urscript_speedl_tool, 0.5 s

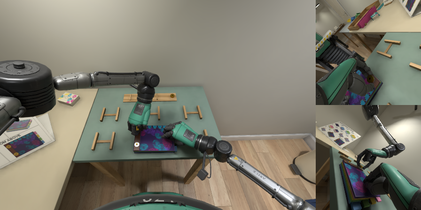R 34 528 264, -55 76 35, -65 -65 39, 0, tips 14 48 122, 23 53 127, 4 50 126, -13 47 122, -27 49 109. L -88 513 300, -1 100 0, 39 0 92, 22, tips 13 -27 125, 24 -64 126, 5 -63 125, -10 -43 56, -22 -42 51. Base. Head 0 48. Camera 566, 0 77 64, 100 0 0

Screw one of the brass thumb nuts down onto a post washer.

speedl(in_tool([0.000, 0.000, 0.000, 0.00, 0.00, 0.00]), a=5) # right
rq_move(255) # right
set_thumb([0.000, 0.000, 0.000]) # right
set_index([0.000, 0.000, 0.000]) # right
set_middle([0.000, 0.000, 0.000]) # right
set_ring([0.000, 0.000, 0.000]) # right
set_little([0.000, 0.000, 0.000]) # right
speedl(in_tool([0.001, 0.001, 0.001, 0.01, -0.01, -2.04]), a=5) # left
rq_move(187) # left
set_thumb([0.000, 0.004, 0.000]) # left
set_index([-0.001, -0.004, -0.002]) # left
set_middle([0.000, -0.003, -0.002]) # left
set_ring([0.000, 0.000, 0.000]) # left
set_little([0.000, 0.000, 0.000]) # left
set_base([0.000, 0.000, 0.000])
set_head([0.00, 0.00])
